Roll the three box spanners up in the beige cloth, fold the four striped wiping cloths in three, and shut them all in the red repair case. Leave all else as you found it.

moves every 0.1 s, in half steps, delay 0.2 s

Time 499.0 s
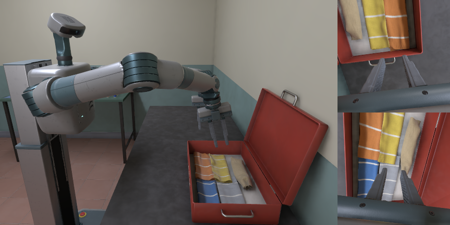C519 R555610472530595499595470496034e476524414 L544618534506600495400506504044e490552607

R536422500497500463500 L433476548
R537420501497500463500 L424486549
R539420500499500462500 L417494552
R539418500499500462497 L414498551
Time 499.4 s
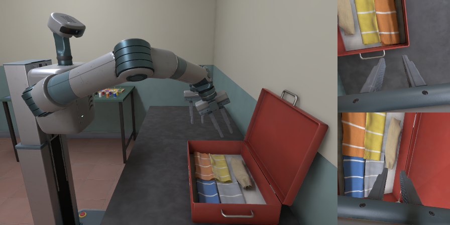C519 R560597472549587498587451496030e473516411 L533613542506600493400506504044e485550619

R539418500499500462500 L412500552e461496567
R538418499499500462500 L411500551
R538418499497500461500e490482500 L411498551
R540418499497500461500e493486500 L411498551
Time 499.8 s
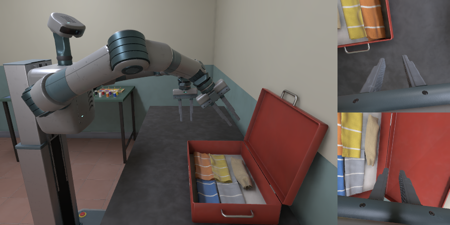C519 R567584472567574497574433497027e470512410 L518613550506600493400506504044e478550632

R549424501497500463500e500494507 L412498552
R560428500498500465500e508504512 L417498549
R571432498498500465500e515514514 L440498533
R574434498498500465500e517518515
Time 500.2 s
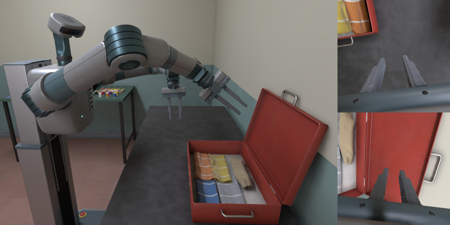C519 R576571472581558496558418497027e469509411 L504613559506600493400506504044e469550643

R573434497498500465500e518522516
R573434497498500465500e521528517
R571434498498500465500e522530519
R567436498498500465500e523532520
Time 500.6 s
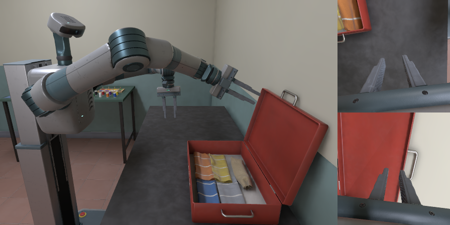C519 R589560472591541496541409498027e471512413 L500614561505600493400505504044e467550645

R545454499499500474500e516522516
Re511516509
hold
L497498499
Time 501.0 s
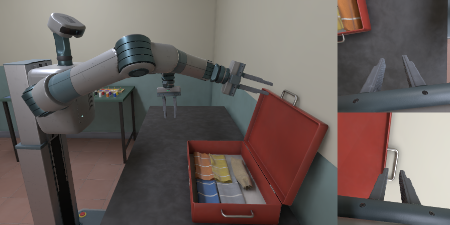C519 R598552472596526495526403499027e474515416 L500614561505600493400505504044e467550645

hold
hold
R514504495499500496496
R530508494500500490494
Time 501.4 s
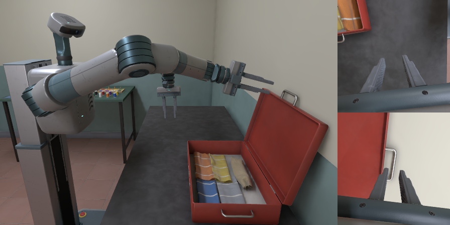C519 R598552472597525495525403499027e474516416 L500614561505600493400505504044e467550645

R542514494500500486500
R544514494499498484500
R543516492499498484500
R540514492499500484500
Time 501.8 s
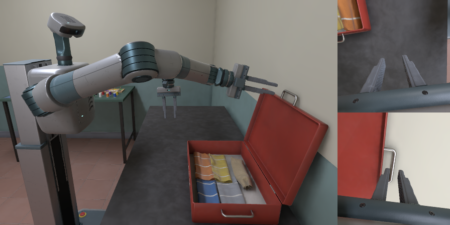C519 R605554472598519496519402499021e477522417 L500614561505600493400505504044e467550645

R533508495
R527504496500500493497
R521500498
R519500497
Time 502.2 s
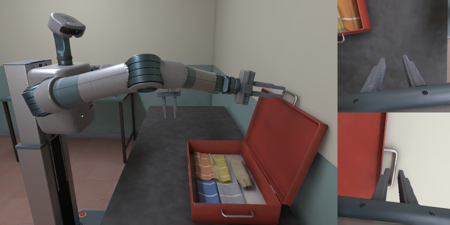C519 R611556471599513496513401500020e480528420 L500614561505600493400505504044e467550645

R518500498
R519500497e510508525
R518500498
R518500498
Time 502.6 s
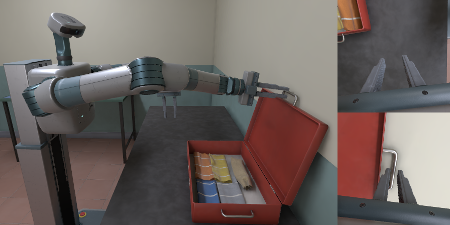C519 R615556471599512496512401499018e482530422 L500614561505600493400505504044e467550646

R518500495
R517502496
R511500498
hold
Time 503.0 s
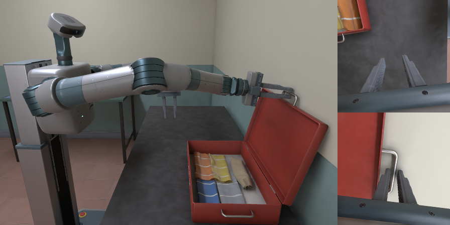C519 R619557470599512496512401499018e483531425 L500613561505600493400505504044e467550645

hold
hold
R505498497500500500496
hold
hold
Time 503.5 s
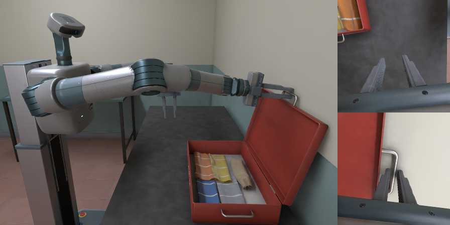C519 R619557470599511496511401499018e483532426 L500613561505600493400505504044e467550645

hold
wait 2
R504502499499500503497
hold
hold
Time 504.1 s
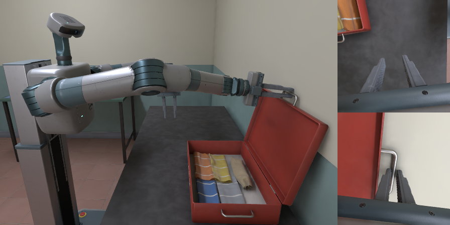C519 R619556470599511496511401499014e483532426 L500613561505600493400505504044e467550645

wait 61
R504502499499500503497
hold
hold
hold
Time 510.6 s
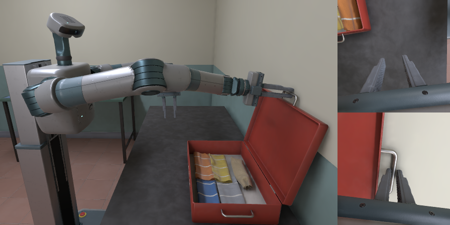C519 R619556470599512496512401499014e483532426 L500613561505600493400505504044e467550645

hold
R504502499498500501497
hold
hold
R504502499499500503497
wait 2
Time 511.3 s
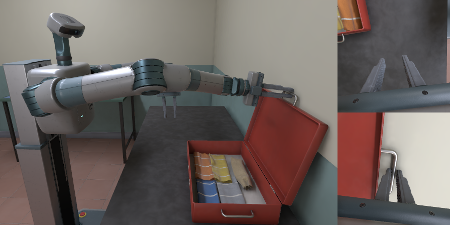C519 R619557470599511496511401499014e483532426 L500613561505600493400505504044e467550645

R504502499498500501497
hold
hold
R504500499498500501497
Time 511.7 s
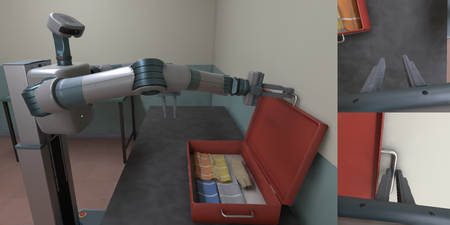C519 R619557470599511496511401499014e483532426 L500613561505600493400505504044e467550645

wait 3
R504500499499500503497
hold
hold
R504500499500500500497
hold
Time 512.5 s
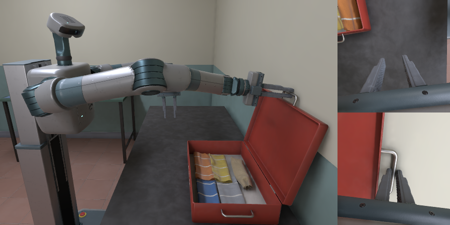C519 R619557470599512496512401499013e483532426 L500613561505600493400505504044e467550645

hold
R504500499498500501497
R504500499498500501497
hold
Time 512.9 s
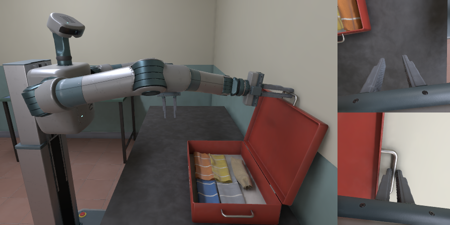C519 R619557470599511496511401499012e483532426 L500613561505600493400505504044e467550645

R504500499498500501497
hold
hold
R503498498498500501497
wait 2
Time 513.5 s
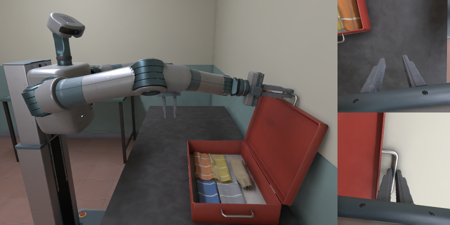C519 R619557470599512496512401499010e483532426 L500613561505600493400505504044e467550645

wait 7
R496494498
R486492500498500501500
R473490499499500503500
R460486501498500504500
R443484502499500506500
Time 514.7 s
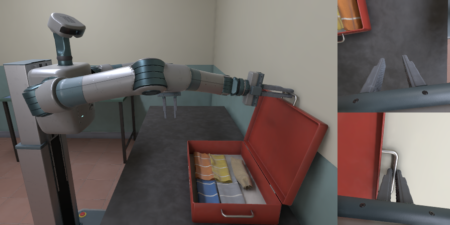C519 R618557471599513496513401499010e482530424 L500614561505600493400505504044e467550645

R435484503499500506500e481466472
R426486502499500506500e476462468
R420488503497500507500
R415490502498500508500
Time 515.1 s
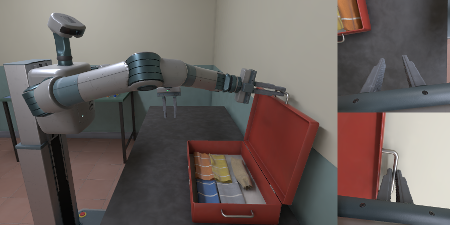C519 R608555471599516496516401498010e479524418 L500613561505600493400505504044e467550646

R413494503498500508500
R411498505498500511500
R413502503498500516500e473462475
R413506503500500517500e473460477
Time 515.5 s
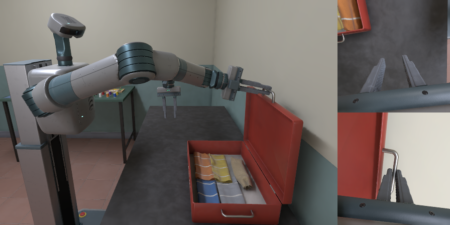C519 R594554471598521496521402498010e474519411 L500613561505600493400505504044e467550646

R414510505501500519500e472462480
R414514505500500517500e475470481
R416520504501498519500e476474482
R418524505499498520500
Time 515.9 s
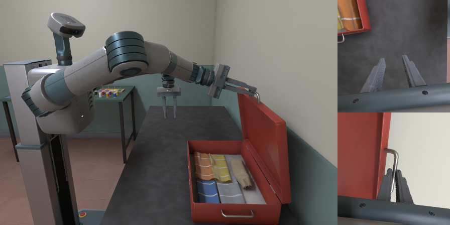C519 R579556472595531496531405498010e468512407 L500614561505600493400505504044e467550645

R418528505499498520500
R420532503499500520500
R426534504500500517500
R446526503499500513500
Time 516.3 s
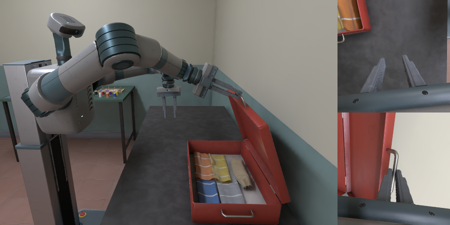C519 R565560473591542496542409498010e464508404 L500613561505600493400505504044e467550645

hold
hold
hold
hold
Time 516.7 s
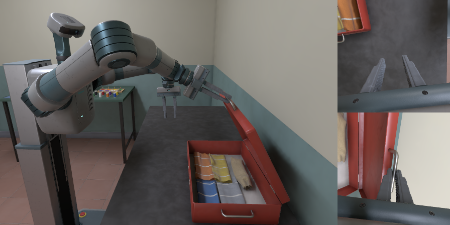C519 R559563473589546496546411498010e463507402 L500613561505600493400505504044e467550645

R474514501499500506500e498496501
R448530502501500512500e494496495
R426546502500500514500e493496493
R419554502501500516500e494502492
R417560503500500517500e499506491
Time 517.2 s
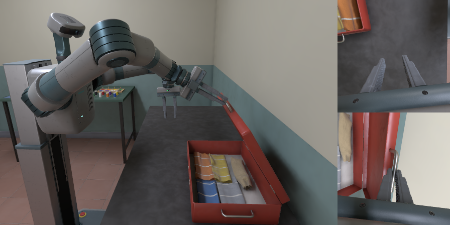C519 R552567473586550496550414498010e462506401 L500614561505600493400505504044e467550645

R420566503501500519500e504510495
R423570504501500519500e508514497
R426574504501500519500e511518498
R428578505501500519500e514524500
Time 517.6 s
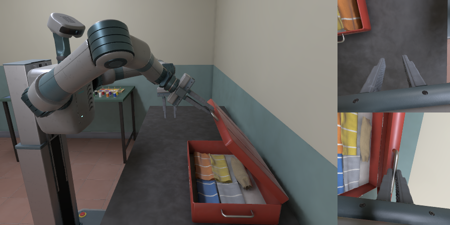C519 R537580474580560496560420497010e462507400 L500613561505600493400505504044e467550645

R433580504501500519500e517530500
R437584504502500518500e521534503
R442586503502500518500e522538504
R449584503503500515500e524544503
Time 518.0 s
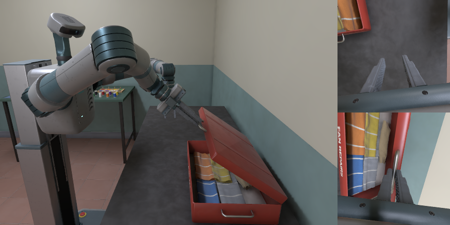C519 R527592474574567496567426497010e464512400 L500614561505600493400505504044e467550645

R456580503502500511500e525546505
R462578501501500509500e525548505
R465578502501500509500e526550509
R470574501501500509500e522550504
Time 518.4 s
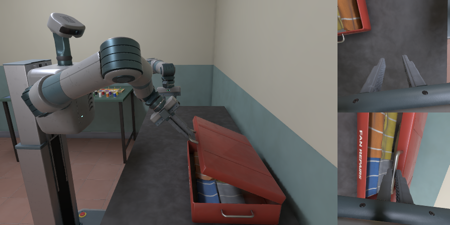C519 R520606474569572497572430498010e468519401 L500613561505600493400505504044e467550645

R475568502503500508500e519548504
R479562502503500508500e518548505
R484558501e517544503
R487552502502502506500
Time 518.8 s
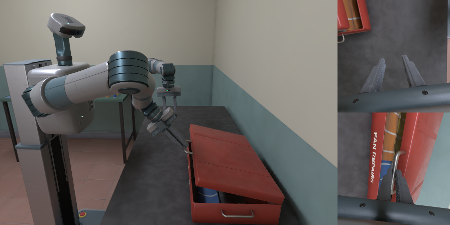C519 R515619474566575497575434498010e472527403 L500613561505600493400505504044e467550645

R488546501
R491540501503500505500
R493534500502500503500
R493528500502500503500
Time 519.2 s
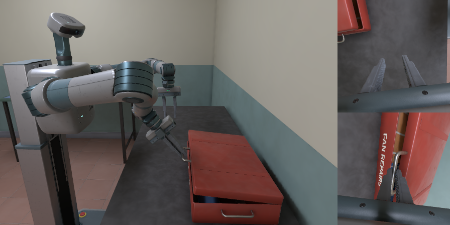C519 R514628475564577497577436497010e475533404 L500614561505600493400505504044e467550645

R496524501
R496520501
R496516501502502503500
R496512501
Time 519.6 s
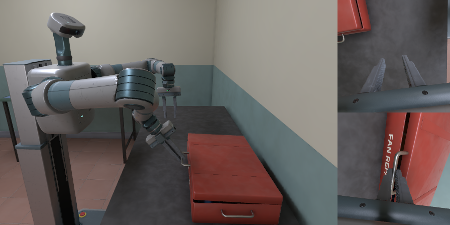C519 R513633475563578497578437498010e475537404 L500614561505600493400505504044e467550645

R497508499e501504502
R497504499e500502500
hold
hold
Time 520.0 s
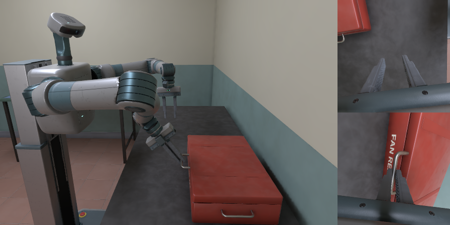C519 R513635475562579497579438497010e476538404 L500614561505600493400505504044e467550645

hold
hold
hold
R498498501502500499507
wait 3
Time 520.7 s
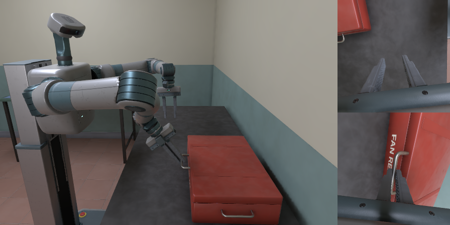C519 R513635475562579497579438497017e476538404 L500613561505600493400505504044e467550645

R496500498501500502509
hold
R496496498
R488486501499500503500
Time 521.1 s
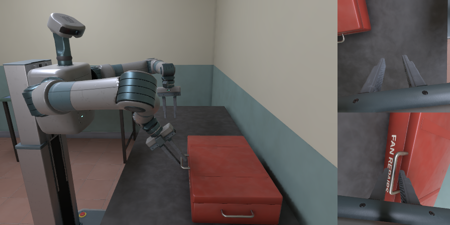C519 R513635475561579497579439497026e476538404 L500614561505600493400505504044e467550645

R479474502500500507504
R472466502501500509500
R468462500502500513514 L497498499500500500511
R465462495502500521500e478448486
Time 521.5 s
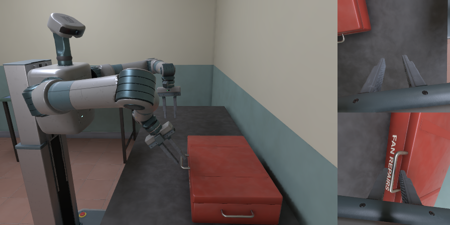C519 R510632475559581497581441497030e475535403 L500614561505600493400505504044e467550645

R466458492504500527513e470440481 L499498498500500500515
R464456490505498533500e463438474
R463454489506498534513 L499498498500500500511
R462454490506498534500
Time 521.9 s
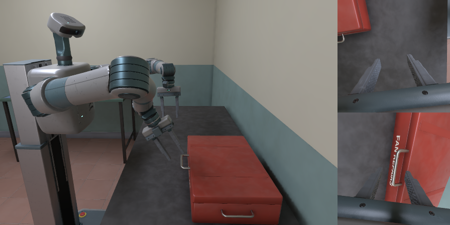C519 R505625474547588499588453496057e470525400 L500614561505600493400505504067e467550645

R462454490506498534515 L497498499500500500511
R457454493505500535500 L497498499
R452454494506500537515 L497498499500500500511
R448454494505500535500
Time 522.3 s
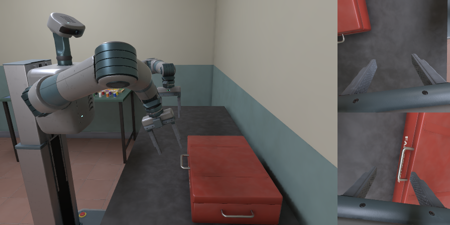C519 R499617472528596502596472496085e464518395 L500614561505600493400505504089e467550645

R449456496506500534500e479482487
R462468497504500524500e487490492
R480482499502500513500e496494498
hold
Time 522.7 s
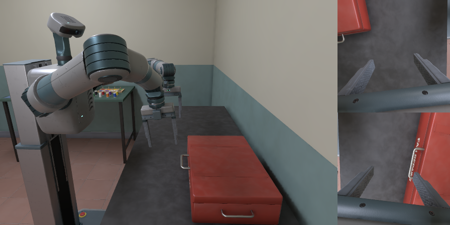C519 R491610471509599505599491495100e460514392 L500614561505600493400505504100e467550645

R497498499
R497500499
hold
hold
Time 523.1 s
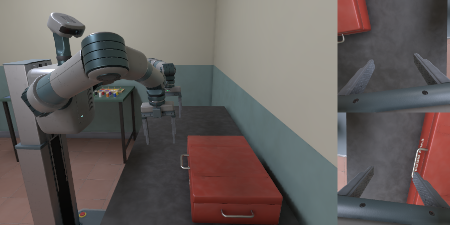C519 R490610471507600505600493495100e460514392 L500614561505600493400505504100e467550645

hold
hold
hold
hold
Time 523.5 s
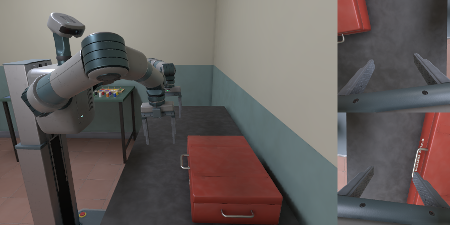C519 R490610471507600505600493495100e460514392 L500613561505600493400505504100e467550645

hold
hold
hold
hold
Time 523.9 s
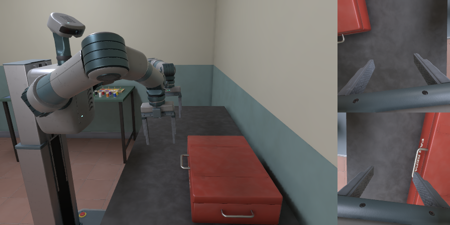C519 R490610471507600505600493495100e460514392 L500614561505600493400505504100e467550645

done
